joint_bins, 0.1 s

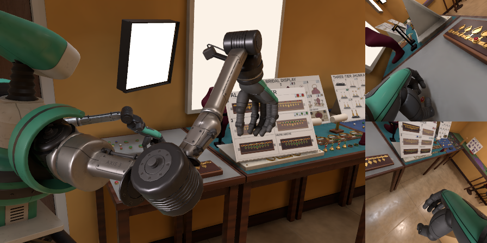R joints 126 85 -78 100 -88 102 -166, 419 -442 338, -19 0 -98, 98 0 -19, 36, tips 15 21 124, 21 72 125, 4 72 125, -12 73 122, -27 75 109. L joints 59 41 -54 90 47 -59 22, 625 159 18, 5 -2 -100, -94 33 -6, 13, tips 17 -27 107, 17 -67 108, 7 -44 75, -10 -40 66, -21 -39 59. Torso joints 220. Base. Camera -219 -862 600, 67 67 -31, 71 -70 2

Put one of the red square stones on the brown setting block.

128 128 128 128 128 128 128 96 128 128 128 128 128 128 128 128 128 128 128 128 128 128 128 129 128 129 123 135 130 118 36 128 128 128 128 128 128 128 128 128 128 128 128 128 128 128 128 128 128 128
